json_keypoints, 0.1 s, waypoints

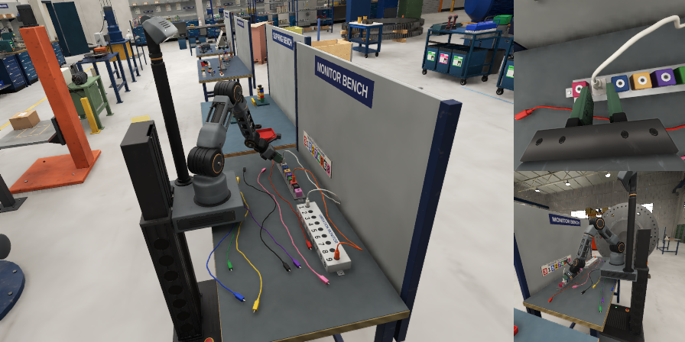R 429 335 75, 71 1 -71, 1 -100 0, 24. Base. Camera 104 -1137 853, 12 86 -49, 98 -18 -8
{"arm": {"points": [344.1, 334.4, 160.0, 428.7, 356.8, 75.0, 429.2, 313.2, 75.1]}, "base": [0.0, 0.0, 0.000]}

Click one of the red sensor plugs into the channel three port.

{"arm": {"points": [345.1, 280.2, 200.9, 420.5, 315.6, 111.8, 428.1, 272.7, 111.8]}}
